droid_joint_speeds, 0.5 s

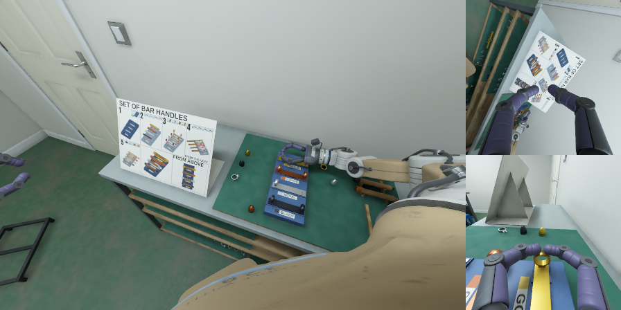R joints 15 62 -57 60 18 55 152, 433 -427 881, 71 68 -19, 69 -72 0, 3, tips 0 -11 130, 0 8 131. L joints 121 71 -108 119 -46 7 -46, 462 272 1131, 55 -51 -67, 77 0 64, 14, tips 0 16 146, 0 -15 147. Torso joints 544. Base. Head -26 49. Camera 87 -34 1411, 59 -29 -75, -44 -90 0

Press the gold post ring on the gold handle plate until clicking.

[0.01, -0.01, 0.00, -0.03, -0.01, 0.02, 0.00, 1.00, 0.000, 0.031, -0.021, 0.000, -0.043, -0.035, 0.00, -0.01, 0.00, -0.01, 0.00, 0.00, 0.00, 0.89, 0.000, 0.000, 0.000, 0.000, 0.000, 0.000, 0.000, 0.000, 0.000, 0.000, 0.00, 0.00]
